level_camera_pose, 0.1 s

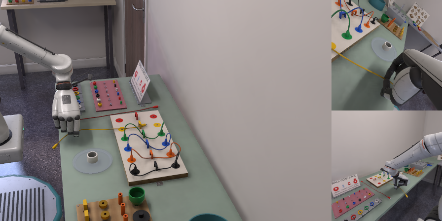R -349 975 1341, 0 100 0, 27 0 -96, 0, tips 25 58 155, 27 75 156, 9 62 94, -14 58 84, -30 58 76. Base. Camera 1002, 2 53 85, 100 -4 0
R413744585500600500527500404000t500500500i500500500m500500500r500500500l500500500 B500500500

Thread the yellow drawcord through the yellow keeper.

R415740586500600500526500404000t501509496i501492496m500500496r499501497l500501497
